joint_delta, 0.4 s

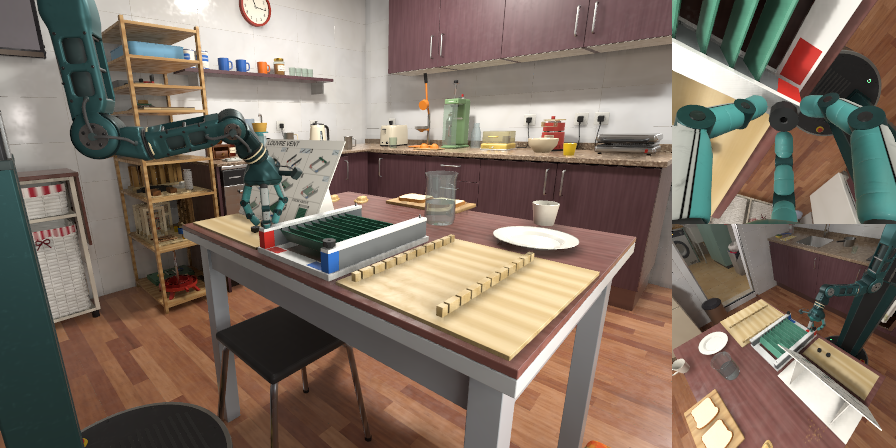R joints 26 -5 105 20 -65 149, 393 -111 87, 0 0 -100, -100 -6 0, 35, tips 0 -27 152, 22 13 152, -22 13 152. Torso joints 794. Base. Camera -54 -935 322, 61 75 -26, 77 -64 -2

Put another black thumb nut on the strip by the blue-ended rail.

R500501518497482507504t500499500i502501500m498502500 B500500500
